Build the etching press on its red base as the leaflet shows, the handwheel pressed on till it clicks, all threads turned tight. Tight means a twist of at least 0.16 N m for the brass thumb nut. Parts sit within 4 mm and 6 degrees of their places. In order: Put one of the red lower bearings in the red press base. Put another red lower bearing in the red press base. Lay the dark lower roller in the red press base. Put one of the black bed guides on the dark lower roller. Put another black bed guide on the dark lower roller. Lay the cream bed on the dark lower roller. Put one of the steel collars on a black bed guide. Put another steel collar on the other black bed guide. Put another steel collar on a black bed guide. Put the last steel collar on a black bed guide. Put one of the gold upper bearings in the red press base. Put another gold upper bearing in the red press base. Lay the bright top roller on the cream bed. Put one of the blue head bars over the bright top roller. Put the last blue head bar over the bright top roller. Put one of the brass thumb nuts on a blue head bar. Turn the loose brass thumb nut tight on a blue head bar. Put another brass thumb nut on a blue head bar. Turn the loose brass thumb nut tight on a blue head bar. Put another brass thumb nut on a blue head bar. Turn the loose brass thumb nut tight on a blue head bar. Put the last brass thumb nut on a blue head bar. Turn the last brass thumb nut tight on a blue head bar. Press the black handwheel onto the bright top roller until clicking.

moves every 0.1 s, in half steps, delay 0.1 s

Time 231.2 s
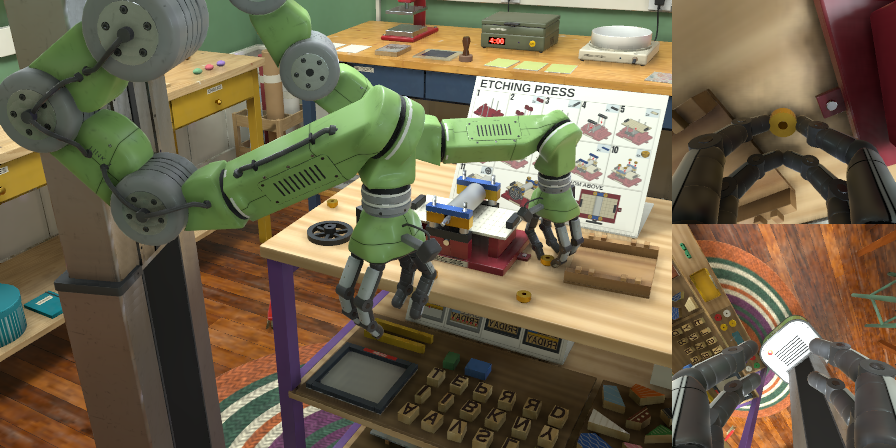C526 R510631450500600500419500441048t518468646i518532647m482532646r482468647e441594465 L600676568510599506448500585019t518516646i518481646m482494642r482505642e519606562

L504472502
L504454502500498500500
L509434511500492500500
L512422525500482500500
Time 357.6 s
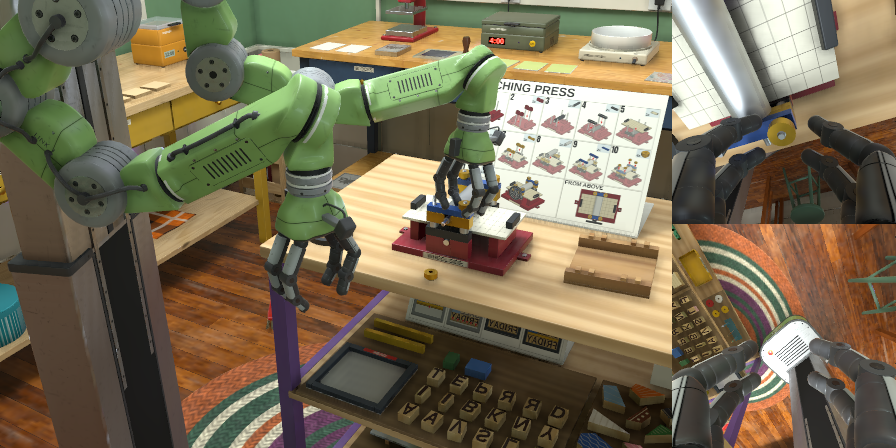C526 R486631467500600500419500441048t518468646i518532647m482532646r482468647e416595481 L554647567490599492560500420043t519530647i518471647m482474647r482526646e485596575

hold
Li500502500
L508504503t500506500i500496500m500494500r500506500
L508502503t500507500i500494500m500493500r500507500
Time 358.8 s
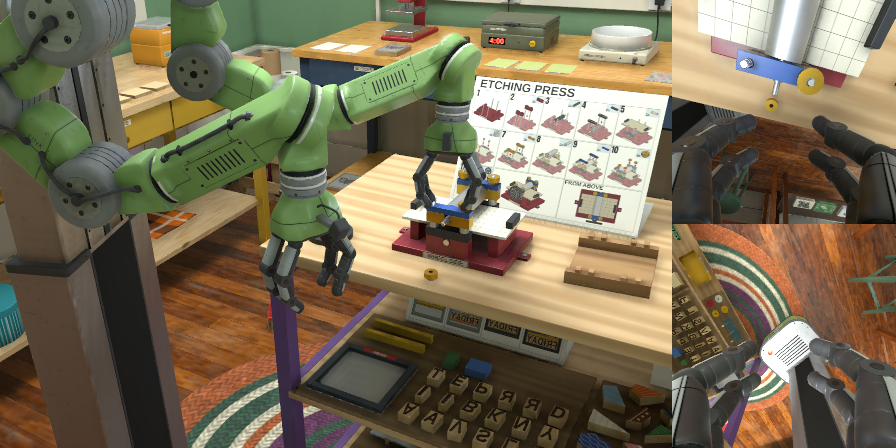C526 R485631466500600500419500441048t518468646i518532647m482532646r482468647e416595481 L544641557498599489597500477052t519534647i518466647m482466647r482533646e476600573

L474562468500424502500e445546492
L482588479500450502500
L491600489498472500500
L500594496498488500500
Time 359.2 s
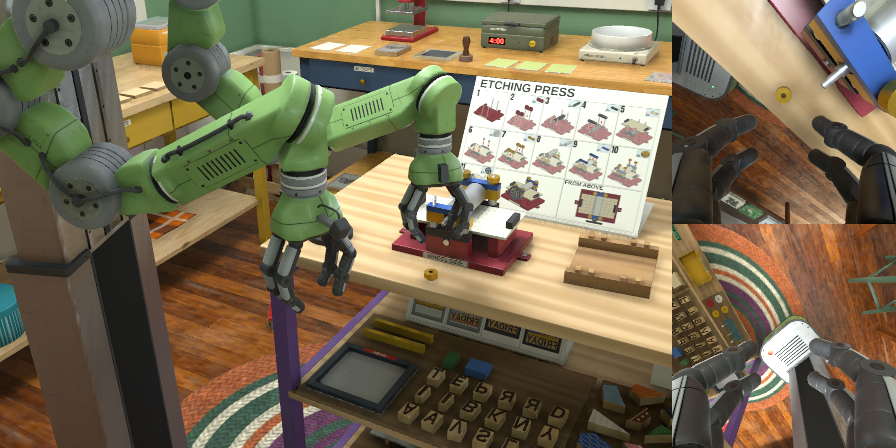C526 R485631466500600500419500441048t518468646i518532647m482532646r482468647e416595481 L539655551502599489597501525052t519534647i518466647m482466647r482533646e466610573

L504582502500496500500
L504566504
L504542502
L502520502
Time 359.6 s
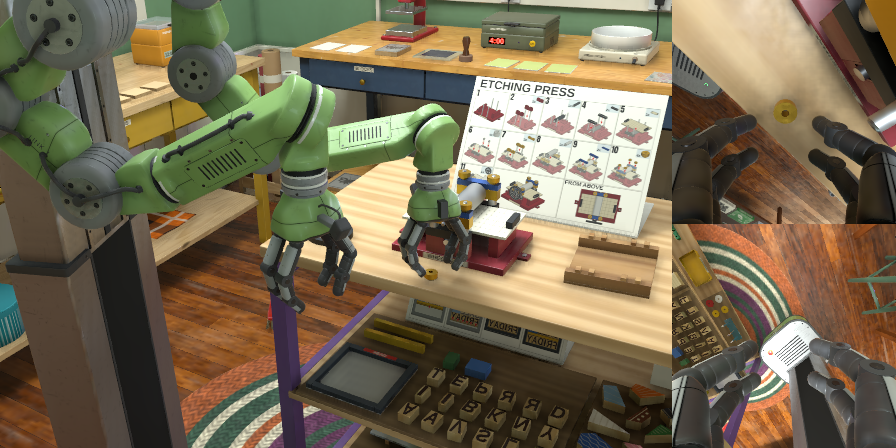C526 R485631466500600500419500441048t518468646i518532647m482532646r482468647e416595481 L539670551502599489596501528052t519534647i518466647m482466647r482533646e464615573

L502508502
hold
hold
hold
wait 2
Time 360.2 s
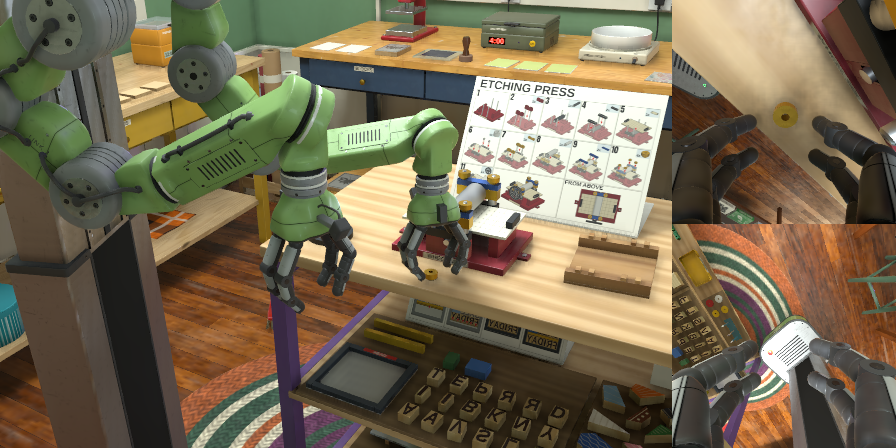C526 R485631466500600500419500441048t518468646i518532647m482532646r482468647e416595481 L539671551503599488596501528052t519534647i518466647m482466647r482533646e463616573

L502502502
hold
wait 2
L504520502t500494500i500506500m500506500r500495500
L504532502t500488500i500511500m500512500r500489500
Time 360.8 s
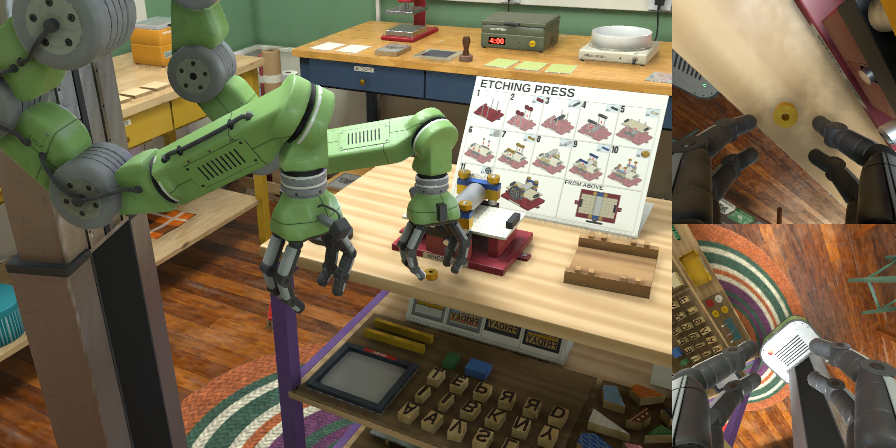C526 R485631466500600500419500441048t518468646i518532647m482532646r482468647e416595481 L539671551503599488596501528052t519534647i518466647m482466647r482533646e463616573

L504528500t500487500i500512500m500512500r500488500
L504516500500500498500t500487500i500512500m500513500r500488500
Lt500494500i500512500m500511500r500488500
Lt500494500i500505500m500506500r500495500
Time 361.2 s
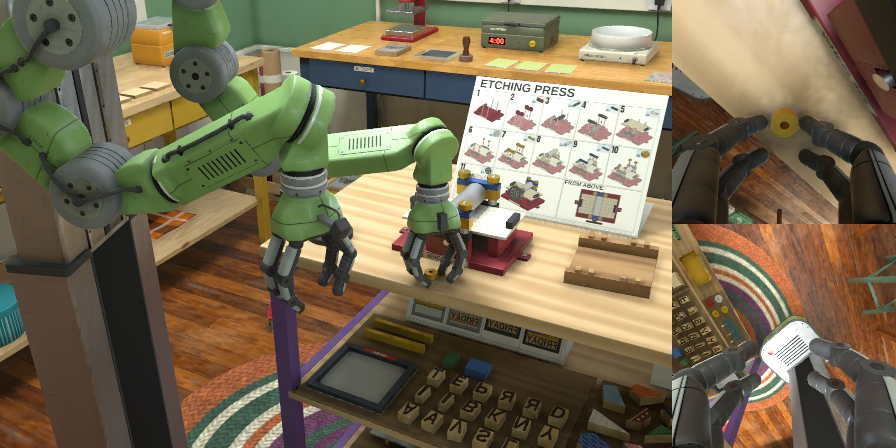C526 R485631466500600500419500441048t518468646i518532647m482532646r482468647e416595481 L539676551503599489596500528026t519520647i518478647m482479647r482522646e463616573

L502506502t500499499i500500499m500505499r500495500
Lt500494498i500507498m500505498r500496499
L504506502t500489496i500515495m500512495r500489496
Lt500485494i500522491m500517492r500484492
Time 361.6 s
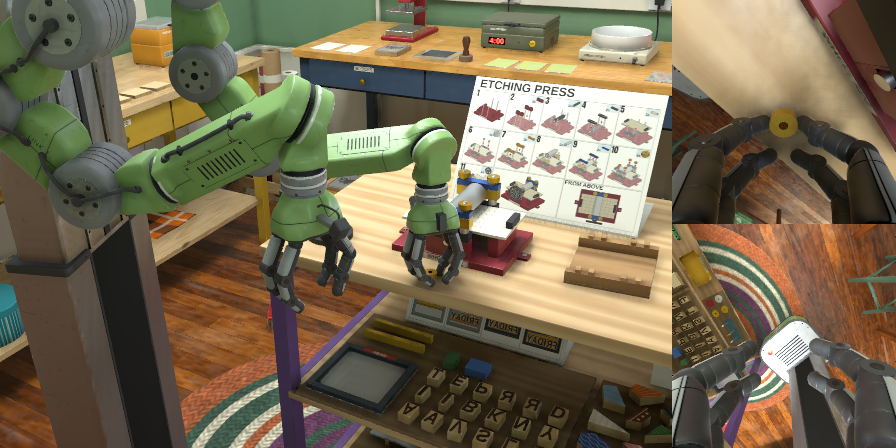C526 R485631466500600500419500441048t518468646i518532647m482532646r482468647e416595481 L539676551504599489596500528022t519518647i518480647m482487646r482514646e463616573

Lt500485494i500523491m500514493r500486493
Lt500485494i500523491m500510495
hold
hold
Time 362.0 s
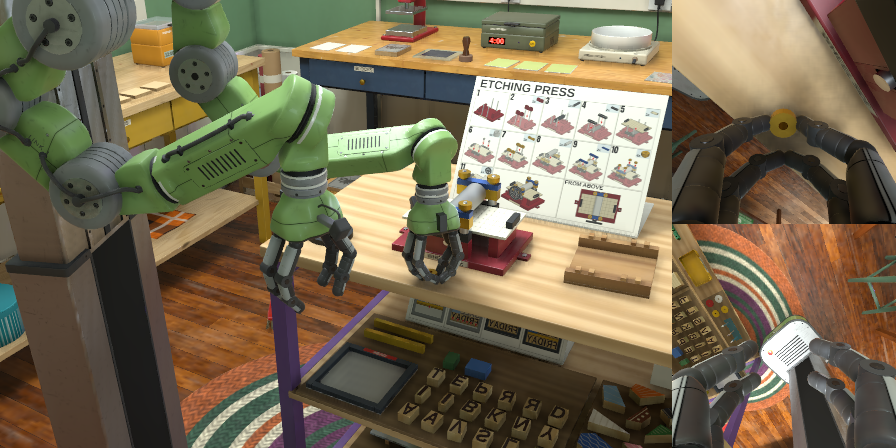C526 R485631466500600500419500441048t518468646i518532647m482532646r482468647e416595481 L539676551503599489596500528019t519516647i518482647m482495642r482507643e463616573

L502500502
L502492502
L504470500
L502448496500494500500
L488434477498470502500
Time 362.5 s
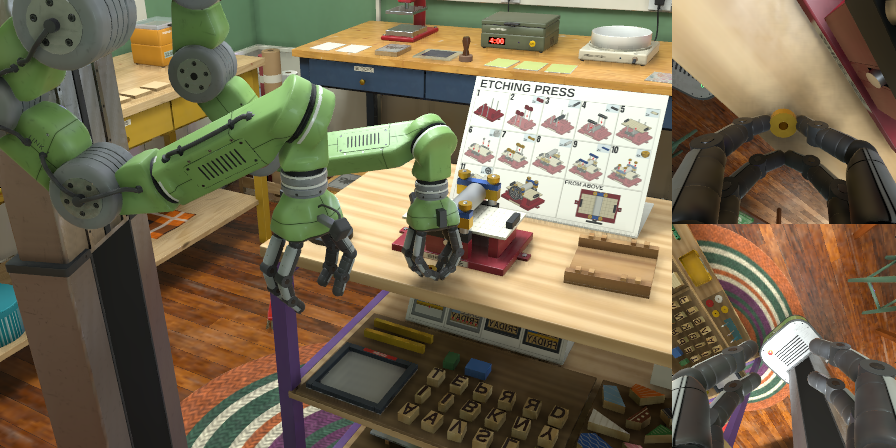C526 R485631466500600500419500441048t518468646i518532647m482532646r482468647e416595481 L539672551504599489596500528019t519516647i518482647m482495642r482507643e463616573

L475430454498442502500
L463440437500420502500
L459450429500406502500
L463458437500400502500
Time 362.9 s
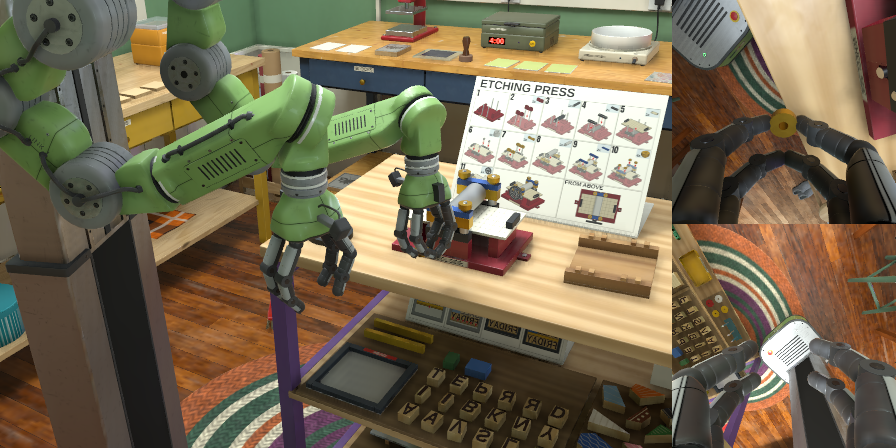C526 R485631466500600500419500441048t518468646i518532647m482532646r482468647e416595481 L534657543508599490578500562019t519516647i518482647m482495642r482507643e459615572

L473462454500398502500
L483468481498398502500
L494472506498398502500
L507478536498398502500
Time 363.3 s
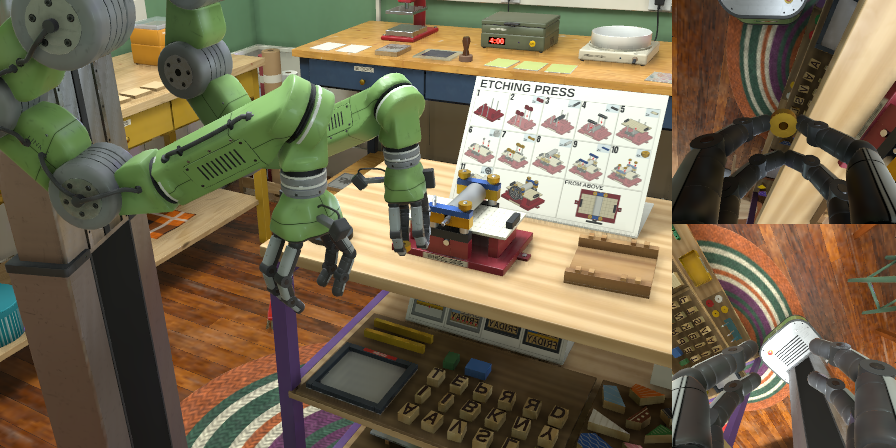C526 R485631466500600500419500441048t518468646i518532647m482532646r482468647e416595481 L527648533512599498515500599019t519516647i518482647m482495642r482507643e457615569

L516484557500400502500
L521488575500400502500
L526488584500400500500
L528490588500400502500
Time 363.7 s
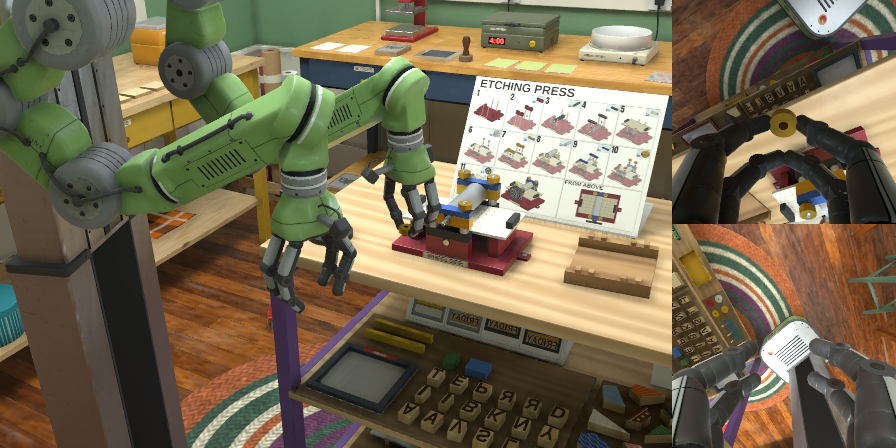C526 R485631466500600500419500441048t518468646i518532647m482532646r482468647e416595481 L529643544510599506442501581019t519516647i518482647m482495642r482507643e460613569

L528490588502402502500
L528490588502402502500
L528490588502402500500
L528490586502404500500
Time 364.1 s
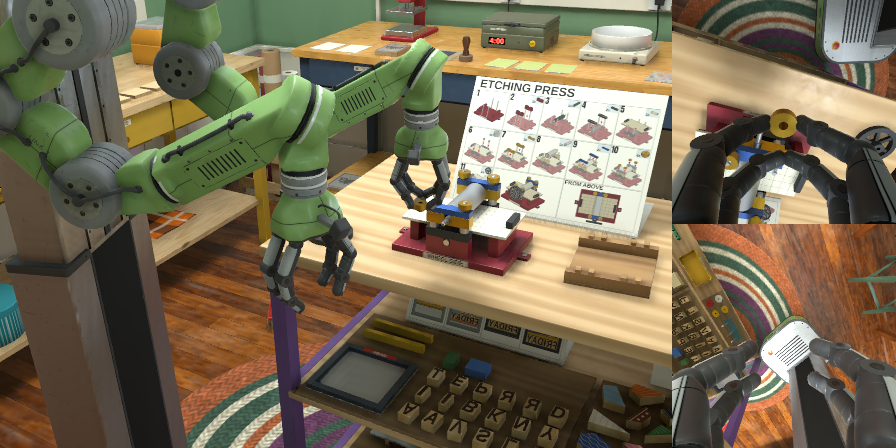C526 R485631466500600500419500441048t518468646i518532647m482532646r482468647e416595481 L534639563502599511402500520019t519516647i518482647m482495642r482507643e465606572

L526492578502412500500
L520502559502434500500
L515512537502458500500
L507514518502480500500
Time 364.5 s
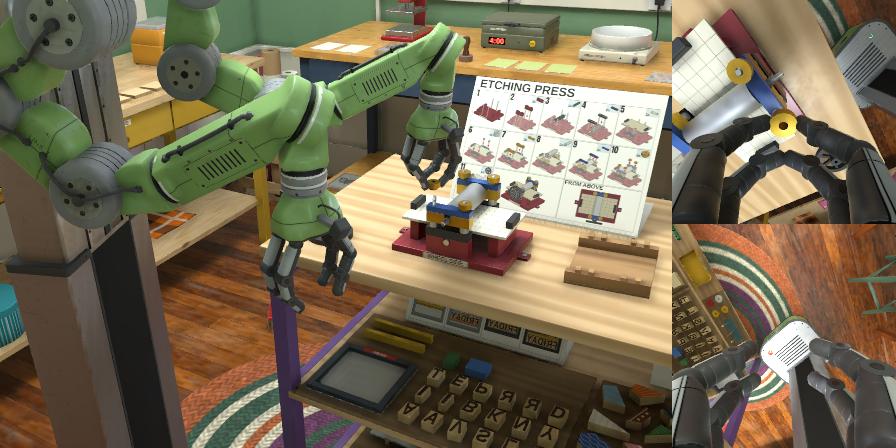C526 R485631466500600500419500441048t518468646i518532647m482532646r482468647e416595481 L539637579494599510409499458019t519516647i518482647m482495642r482507643e472600576

L504508506
hold
hold
hold
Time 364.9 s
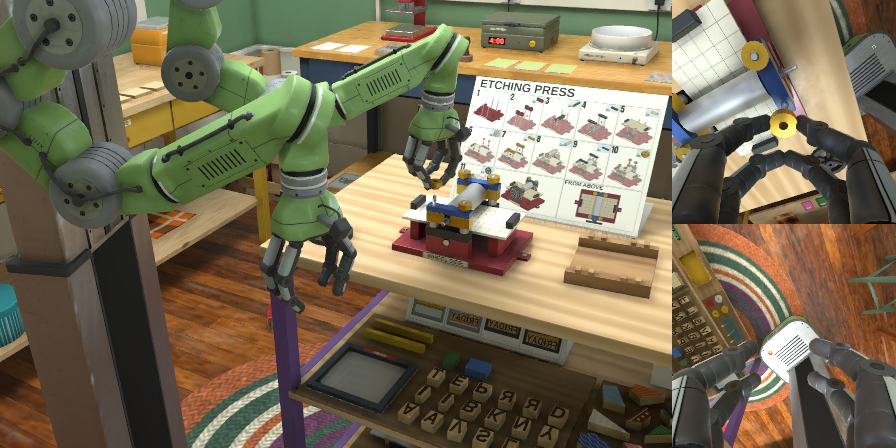C526 R485631466500600500419500441048t518468646i518532647m482532646r482468647e416595481 L539638581494599510414500450019t519516647i518482647m482495642r482507643e472601576

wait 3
L504506502
hold
hold
L504506502
L504510500
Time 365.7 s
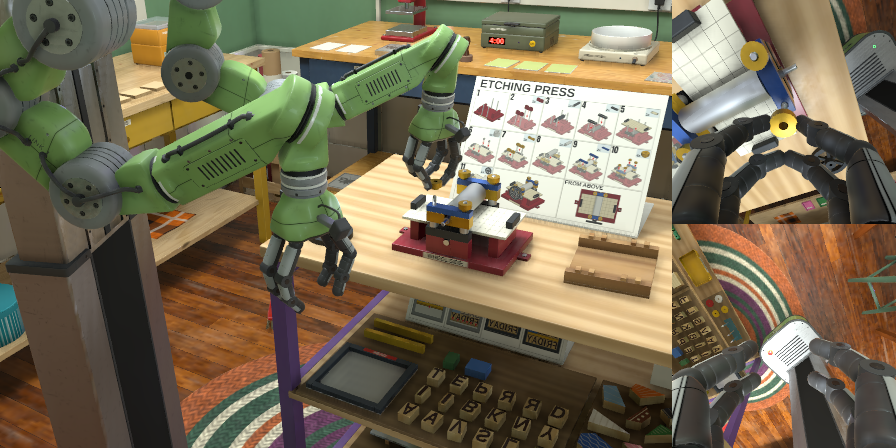C526 R485631466500600500419500441048t518468646i518532647m482532646r482468647e416595481 L539638581494599511413500450019t519516647i518482647m482495642r482507643e472601576

L502514500
L502516502e486498497
L504516502e486496497
L504514502e486496497
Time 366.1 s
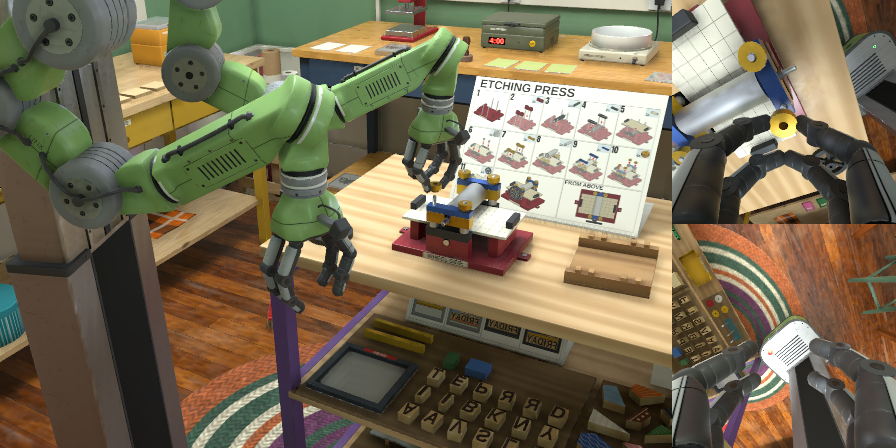C526 R485631466500600500419500441048t518468646i518532647m482532646r482468647e416595481 L539640581494599511413500450019t519516647i518482647m482495642r482507643e472602576

L502514502e486498497
L502514502e486498497
L504516502e486498497
L504516502e488500497
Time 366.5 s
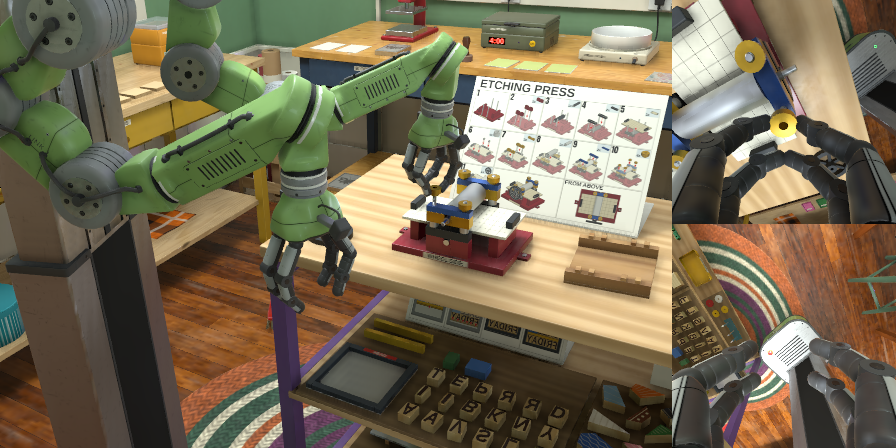C526 R485631466500600500419500441048t518468646i518532647m482532646r482468647e416595481 L539642581494599510413500450019t519516647i518482647m482495642r482507643e471602576

L504514502e486502497
L504514502e486502497
L504514502
L504514502
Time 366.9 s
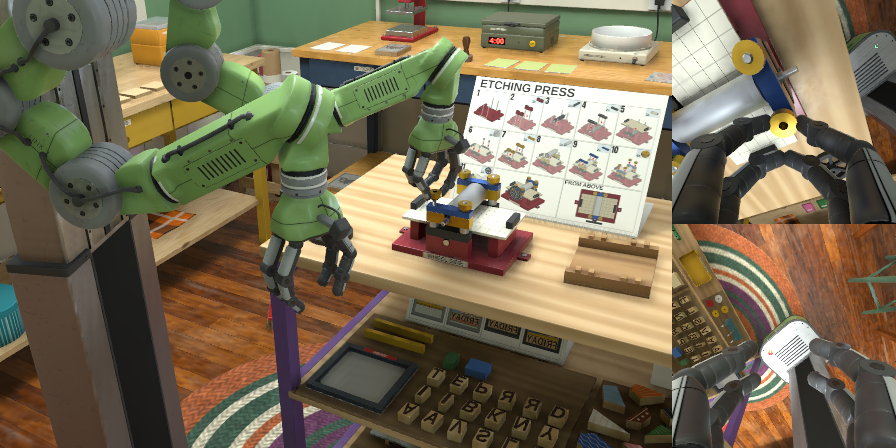C526 R485631466500600500419500441048t518468646i518532647m482532646r482468647e416595481 L539644581494599511413500450019t519516647i518482647m482495642r482507643e471603576

L504514502
hold
hold
L504508502498506500500t500482492i501526489m500513494r500487494
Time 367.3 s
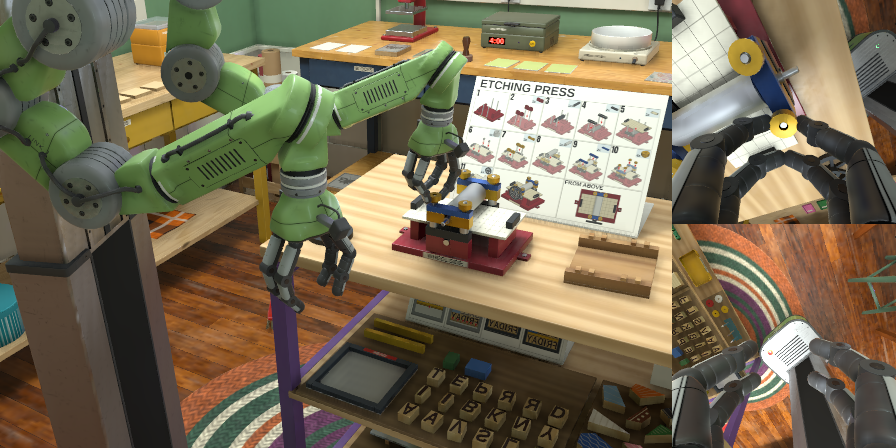C526 R485631466500600500419500441048t518468646i518532647m482532646r482468647e416595481 L539646581494599511413500450019t519516647i518482647m482495642r482507643e471604576

L506508502498518500500t500478490i501530486m500518491r500482491
L510508503500554500500i501531485m500518490r500481490
L516508505500592500500i501531485r500482490
L518508503500610500500i501530486m500517491
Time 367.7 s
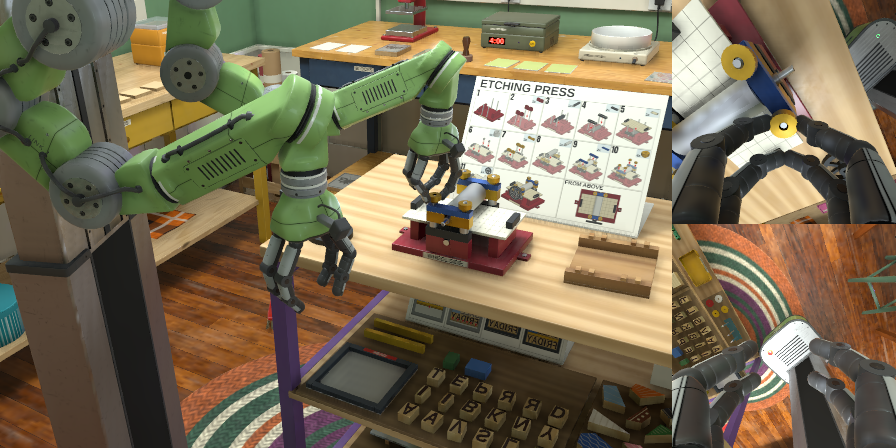C526 R485631466500600500419500441048t518468646i518532647m482532646r482468647e416595481 L540646582496599511406500467018t519516647i518482646m482496643r482506643e470604576

L518508501500612500500t500479490i501529486m500516491r500483491
L520508497500614500500
Re488500503 L518508493500614500500t499480491i501528487r500484492e474488498
L515506491500614498500
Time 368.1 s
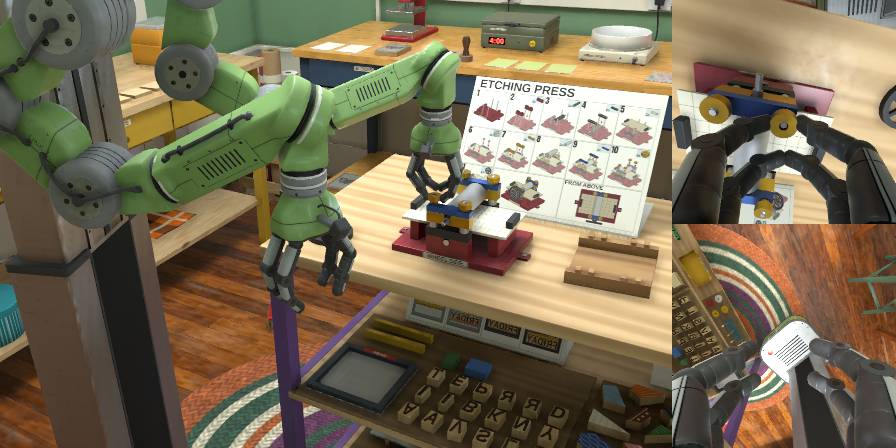C526 R485631466500600500419500441048t518468646i518532647m482532646r482468647e416595481 L544646582506599510412500547018t519516647i518482646m482496643r482506643e468603576

L513506489500614498500
L511506487500612500500
L509506485500612500500
L505506486500612498500
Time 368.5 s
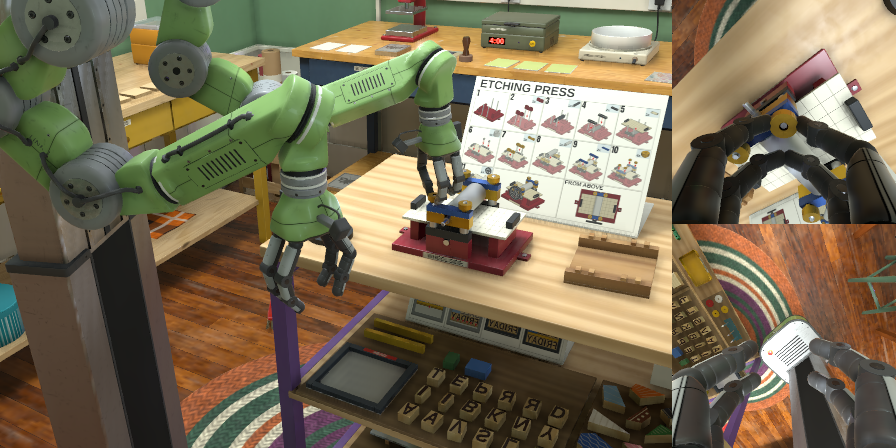C526 R485631466500600500419500441048t518468646i518532647m482532646r482468647e416595481 L546646579511599503467501594018t518516647i518482646m482496643r482506643e466601577

L501506486500612498500
L499506486500612500500
L495506488500612500500
L493506490500612500500
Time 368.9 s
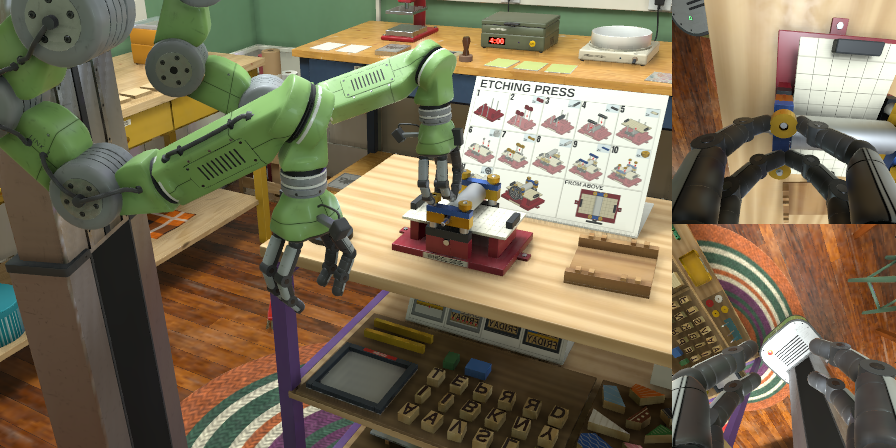C526 R485631466500600500419500441048t518468646i518532647m482532646r482468647e416595481 L546646576511599494548500588018t518516647i518482646m482496643r482506643e466598577

L491506493500612500500
L490506495500612500500
L490506499498612500500
L488506501498612500500
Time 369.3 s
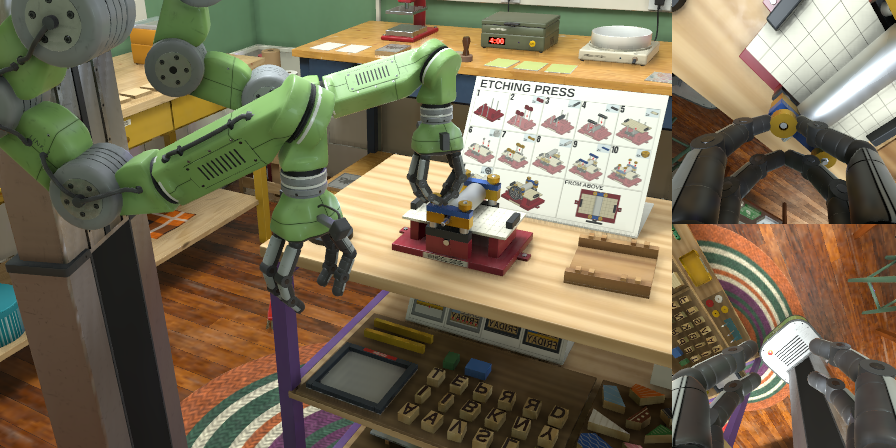C526 R485631466500600500419500441048t518468646i518532647m482532646r482468647e416595481 L542646573502599488599500512018t518516647i518482646m482496643r482506643e467594578

L488506505500612498500e494484496
L491506509500612498500
L493506511500612500500e496492494
L495506512500612500500e496500494
